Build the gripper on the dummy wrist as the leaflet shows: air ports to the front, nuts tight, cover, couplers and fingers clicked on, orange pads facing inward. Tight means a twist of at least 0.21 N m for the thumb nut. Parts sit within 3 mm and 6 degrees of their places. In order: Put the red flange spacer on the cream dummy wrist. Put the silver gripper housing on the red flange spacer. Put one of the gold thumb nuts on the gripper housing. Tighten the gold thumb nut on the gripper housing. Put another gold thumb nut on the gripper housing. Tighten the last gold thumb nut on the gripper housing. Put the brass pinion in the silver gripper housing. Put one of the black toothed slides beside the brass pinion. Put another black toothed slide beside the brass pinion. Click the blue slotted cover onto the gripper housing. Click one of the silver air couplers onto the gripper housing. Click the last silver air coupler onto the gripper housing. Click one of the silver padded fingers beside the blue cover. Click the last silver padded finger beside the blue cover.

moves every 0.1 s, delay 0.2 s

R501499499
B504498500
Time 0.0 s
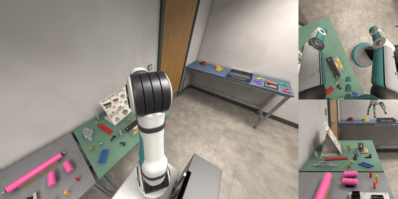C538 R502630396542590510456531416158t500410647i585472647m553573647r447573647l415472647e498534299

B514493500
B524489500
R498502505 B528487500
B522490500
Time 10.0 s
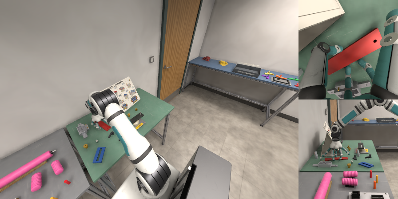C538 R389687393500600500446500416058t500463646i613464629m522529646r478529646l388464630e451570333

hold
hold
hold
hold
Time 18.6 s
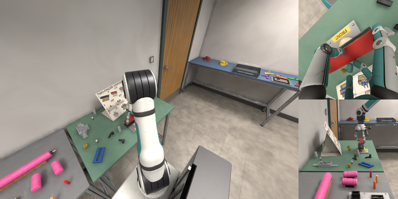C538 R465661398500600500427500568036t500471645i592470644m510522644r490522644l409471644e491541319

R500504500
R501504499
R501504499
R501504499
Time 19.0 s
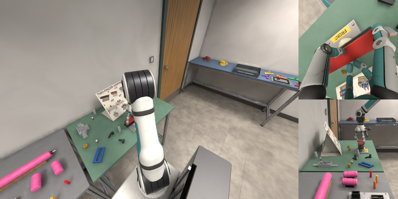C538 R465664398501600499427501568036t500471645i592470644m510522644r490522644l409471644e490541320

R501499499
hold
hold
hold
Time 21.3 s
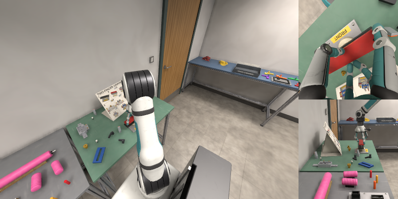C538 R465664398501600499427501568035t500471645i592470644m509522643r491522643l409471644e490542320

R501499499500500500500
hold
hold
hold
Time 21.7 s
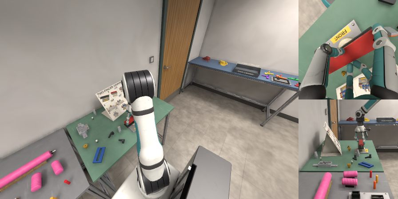C538 R465664398502600499427502569035t500471645i592470644m509522643r491522643l409471644e490542321

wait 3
R501500499
R501503499
R501505499
R501507499
R501499499
hold
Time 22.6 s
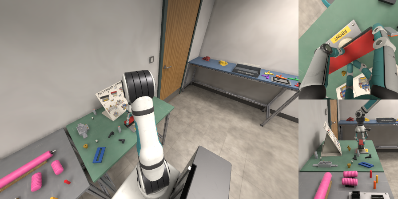C538 R465664398501600499427502569035t500471645i592470644m509522643r491522643l409471644e490542321

hold
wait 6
R500495499
R500492499
R501491499
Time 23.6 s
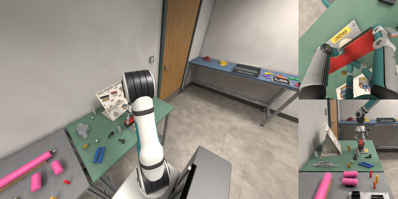C538 R465664398502600499427502569035t500471645i592470644m509522643r491522643l409471644e490542320

R501493499
hold
hold
hold
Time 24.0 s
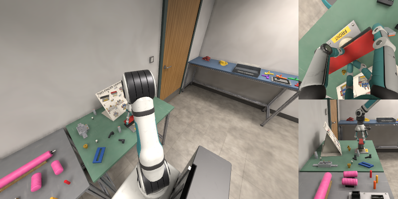C538 R465661398502600499427502569035t500471645i592470644m509522643r491522643l409471644e490541319

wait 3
R501499500
R501502500
R500504500500499500500
R500504499
R501504499
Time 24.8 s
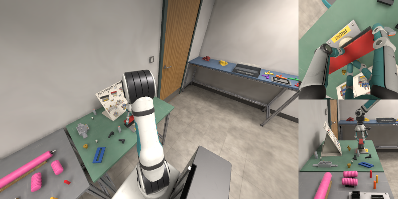C538 R465663398502600499427502568035t500471645i592470644m509522643r491522643l409471644e490541320

R501504499
R501504499
R501499499
hold
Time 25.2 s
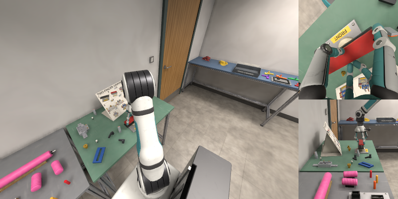C538 R465664398502600499427502568035t500471645i592470644m509522643r491522643l409471644e490542321

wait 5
R500501500
R500503500
R500505500
R500508500
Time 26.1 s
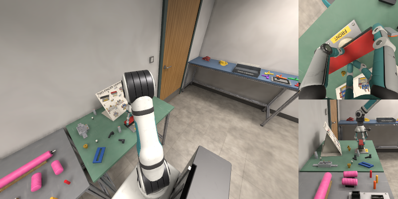C538 R465664399502600499427502568035t500471645i592470644m509522643r491522643l409471644e489542321

R501499500
hold
hold
hold
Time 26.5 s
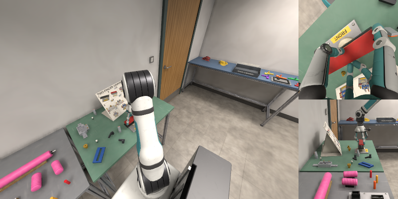C538 R465664398502600499427502568035t500471645i592470644m508522643r492522643l409471644e490542321

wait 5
R500493499
R500489498
R501491499
R501496499
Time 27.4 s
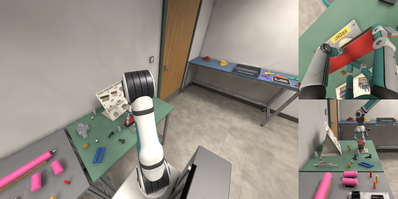C538 R465663398502600499427502568035t500471645i592470644m508522643r492522643l409471644e490541320

hold
hold
hold
hold
hold
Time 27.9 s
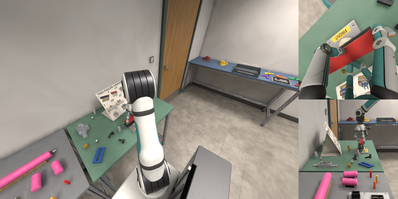C538 R465662398502600499427502568035t500471645i592470644m508522643r492522643l409471644e490541319

R501500499500501499500
R500502499
R500504499
R500505499500500499500
R501505499
R501504499
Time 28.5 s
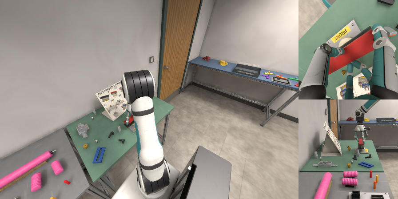C538 R465663398503600499427503569035t500471645i592470644m508522643r492522643l409471644e489542321

R501504499
R501498499
hold
hold
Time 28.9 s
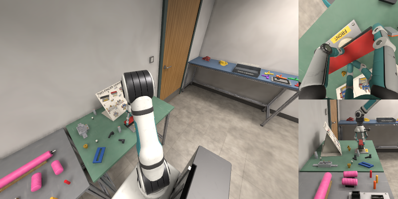C538 R464665399503600499427503569035t500471645i592470644m508522642r492522643l410471645e489542321

hold
hold
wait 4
R501494499
R501490499
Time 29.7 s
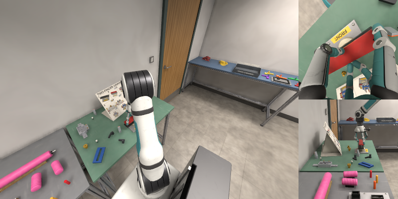C538 R465664398503600499427503569035t500471645i592470644m508522643r492522643l410471645e489542321

R501492499
hold
hold
hold
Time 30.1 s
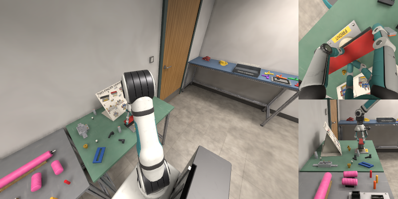C538 R465662398504600499427503569035t500471645i592470644m508522643r492522643l410471645e490541320

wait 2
R500500500
R500502500500500501500
R500503501
R501504501
R500504500
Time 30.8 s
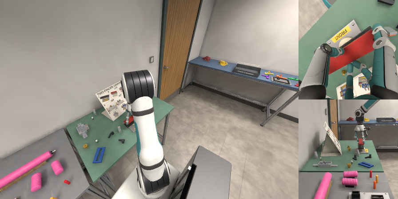C538 R464663398503600499427503569035t500471645i592470644m508522643r492522643l410471645e489542321

R500504499
R501503499
R501504499
R501504499
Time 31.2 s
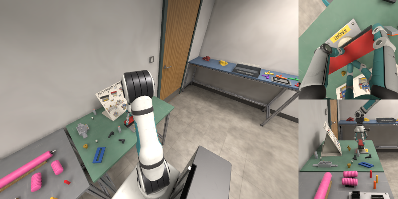C538 R464665399503600499427503569035t500471645i592471644m508522643r492522643l409471645e489543322

R501505498
R501505498
R501505499
R501504499
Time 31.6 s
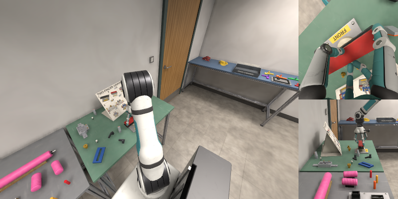C538 R464668399503600499427503569035t500471645i591471644m508522643r492522643l409471645e489543323

R502504499
R501504499
R501503498
hold
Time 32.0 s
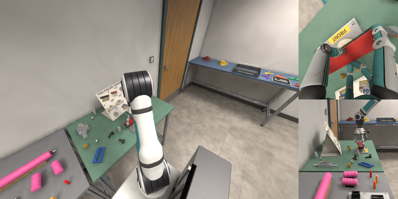C538 R464670399503600499427503569035t500471645i591471645m508522643r492522643l409471645e488544324

hold
R501499499
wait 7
Rt500524487i499500500m494485492r506485492l502500501
Rt500520489i502499499m496489494r504489494l498499499
Rt500507497i506497497m503498500r497498500l488495493
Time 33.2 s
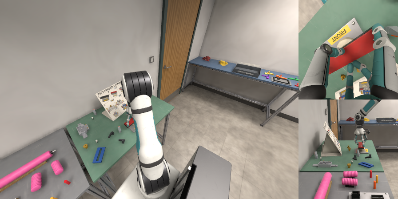C538 R464670399503600498427503569035t500471645i591471644m508522643r492522643l410471645e488544324

Rt500495501i513495492m509507503r491507503l483494489
Rt500491502i513496491m511509504r489509504l483494488
R500499500t500489502i510497493m513508503r487508503l488496490
Rt500491502i509497492m508503501r492503501l492497493
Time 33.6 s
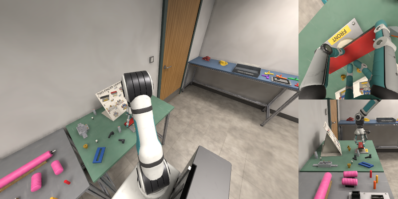C538 R464670399503600499427503569046t500469645i602467638m515527645r485527645l395466636e488544325

Rt500498500i508497493m504500500r496500500
Rt500501500
Ri503499497
hold
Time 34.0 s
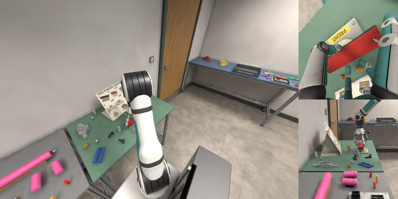C538 R464670399503600499427503569059t500462647i612463630m522530647r478530647l388463629e488544325

hold
R500489498t500497500m501502500r499502500
R497479497501498501500t500494500m503505500r497505500
R485473494507493503500t500491500m505508500r495508500
R473474491512488505500t500489500m506509500r493509500
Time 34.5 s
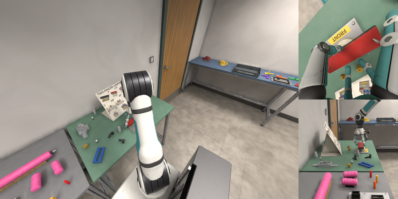C539 R464668399503600499427503568061t500461647i613463629m523531647r477531647l387463629e489543322

R462480488516484507500t500489500m507510500r493510500
R457489486519481508500t500489500m507509500r493509500
R454493485519480508500
R453494486518479508500
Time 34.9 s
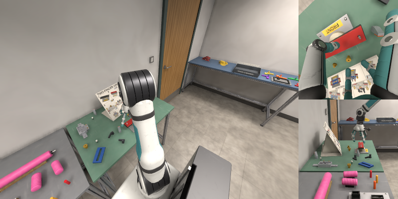C538 R450658396493598518416485552086t500449647i613463629m530541647r470541647l387463629e490537308

R451496486515479506500
R450497487513479504500
R450498487510479502500
R450499487507479500500
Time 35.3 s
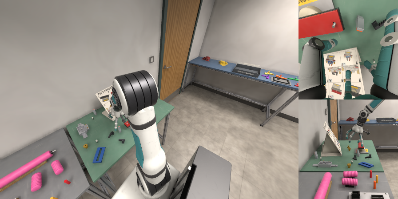C538 R429656390476590536407468517097t500443647i613463629m533546647r467546647l387463629e488536303

R449499487506480498500
R449500487505480497500
R449501487505480497500
R450502487505480497500
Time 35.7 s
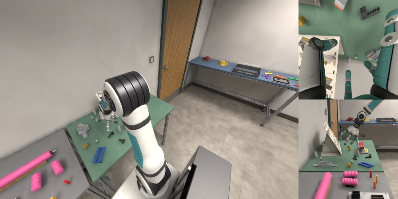C538 R406656385466586537406470485097t500443647i613463629m533546647r467546647l387463629e481538305

R450503486506480498500
R450504486506480498500
R451505487507480497500
R452507488507481497500
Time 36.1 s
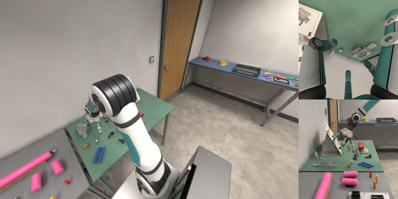C538 R384657379460585533414477455097t500443647i613463629m533546647r467546647l387463629e470542308

R460516489506484498500
R471524492504488499500
R485523496502494500500
R496516499501498501500
